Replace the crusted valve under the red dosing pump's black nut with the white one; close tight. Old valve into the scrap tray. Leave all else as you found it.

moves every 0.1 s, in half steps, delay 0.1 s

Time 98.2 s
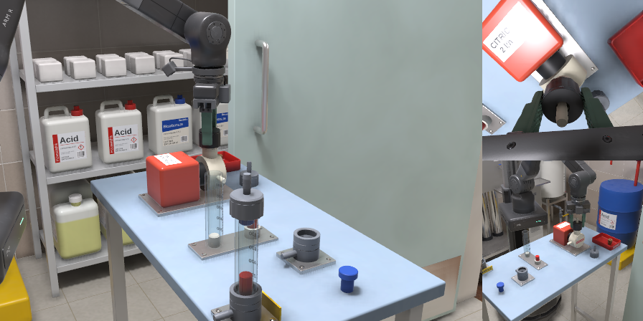C519 R479585538500600500522500598046e408469511

R501500496500606500500
R501500496500598498500
R499500496500584498500
R499500496500572498500
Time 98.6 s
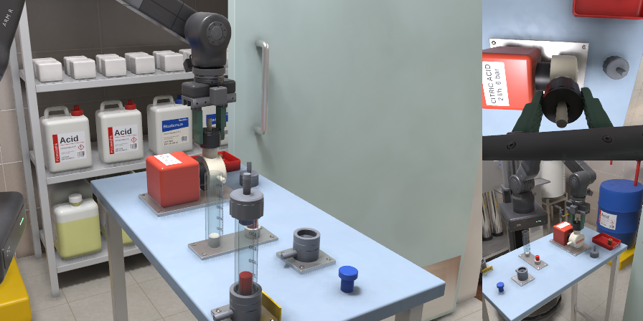C519 R480586538500600500584500554046e408470511

R499500496500564500500
R498500498502558500500
R498500500502556498500
R498500498500550500500
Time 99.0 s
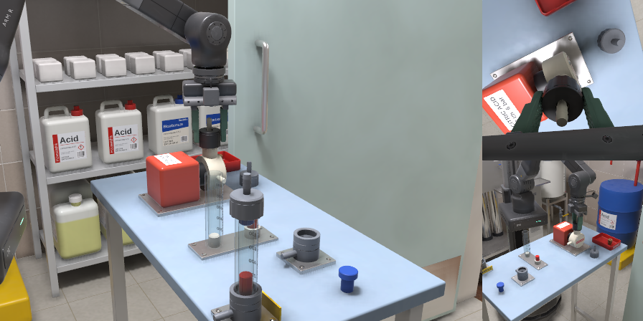C519 R480586538500600500599500511048e408469511

R498500498500546500500
R498500498500532500500
R498500498500514500500
hold
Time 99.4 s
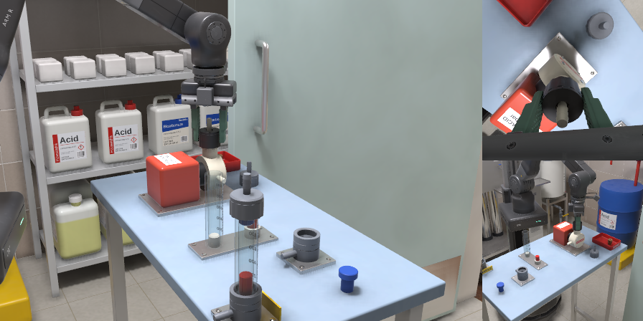C519 R480586538500600500598500481046e408469511

hold
R499500496500504500524
hold
hold
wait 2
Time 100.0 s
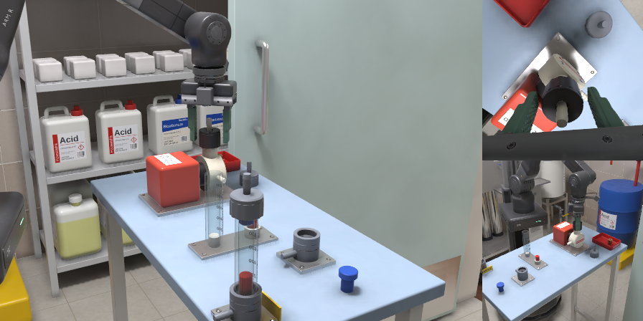C519 R480585538500600500598500480070e408469511

R498502498
hold
hold
R498496498
R498480498
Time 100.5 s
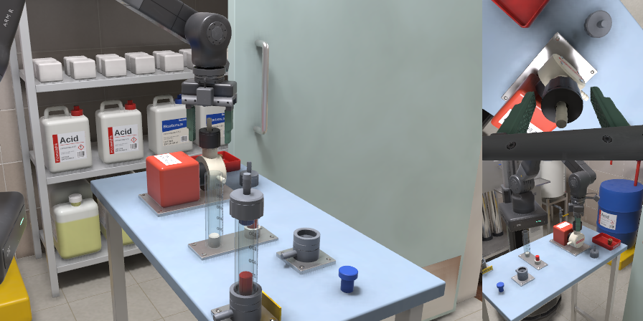C519 R480586538500600500598500479070e408470511

R497460496
R495446493
R493440491502502498500
R493450489511506495500
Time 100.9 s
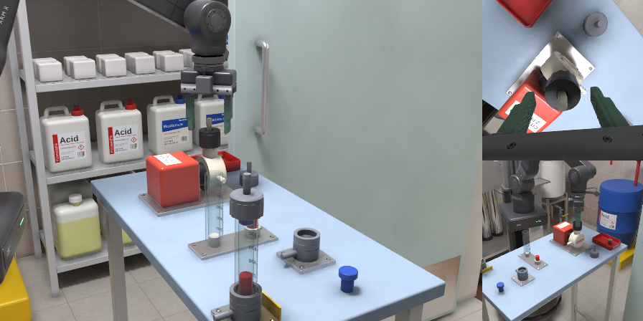C519 R479578538500600500598500479070e404467509

R490464487519510490500
R487468480530518486500
R481464475541524483500
R478460471545524482500
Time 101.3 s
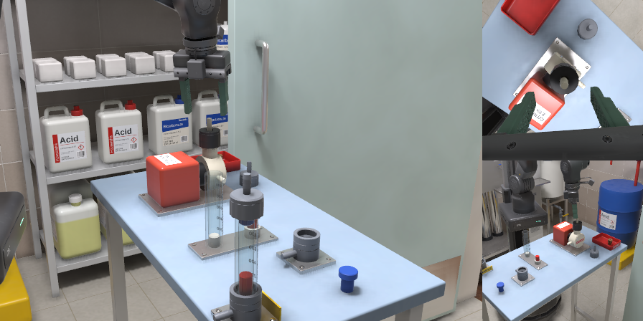C519 R478568535507599514595497470070e395461501

R478460469543524481500
R478460467543524481500
R480462469539524483500
R485470474530518488500
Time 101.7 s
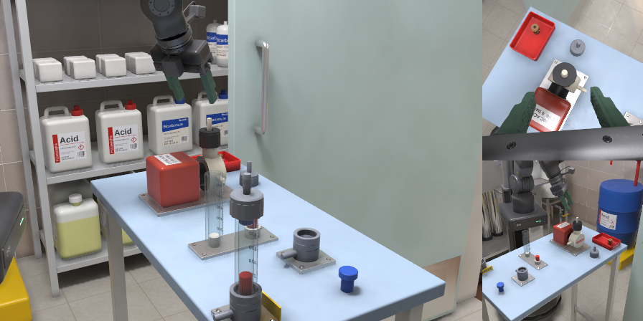C519 R473559529526587542588497452070e379455488

R490482483521512491500
R493492489511506495500
R497498494
hold
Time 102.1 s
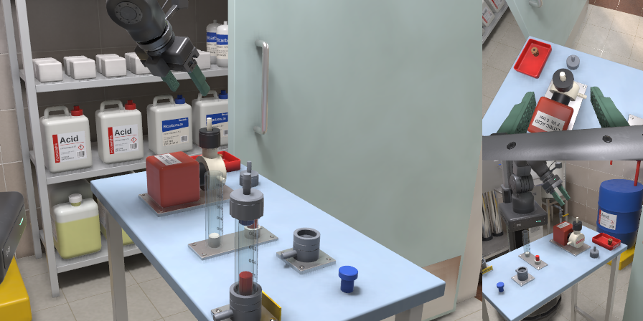C519 R471555526537577553582500443070e371454484

hold
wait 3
R497502496
hold
hold
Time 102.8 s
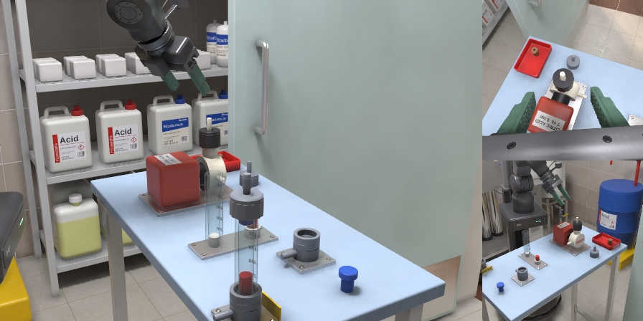C519 R471555526537577553582500443070e371454484

R499502496
hold
hold
hold
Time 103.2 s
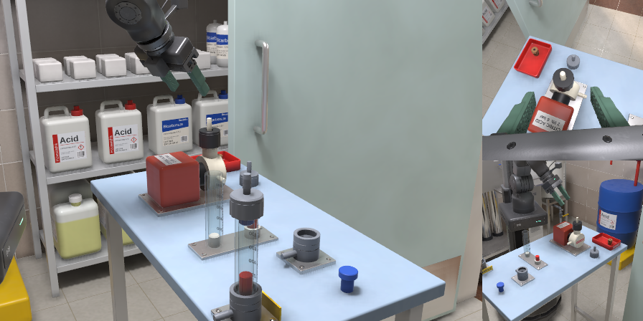C519 R471555526537577553582500443070e371454484

hold
hold
hold
hold
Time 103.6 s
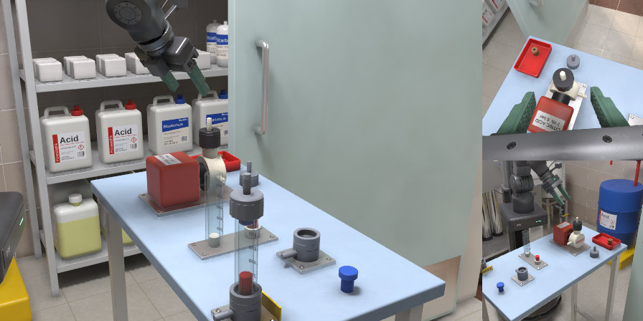C519 R471555526537577553582500443070e371454484

done
